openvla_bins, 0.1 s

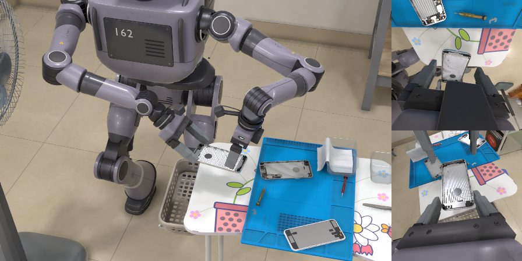R 9 55 1773, 74 65 18, -37 62 -70, 77. L 118 63 1713, -22 67 71, -40 60 -70, 94. Camera 1293, -2 -76 -65

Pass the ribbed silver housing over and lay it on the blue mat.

128 128 128 128 128 128 184 129 130 130 127 127 129 255
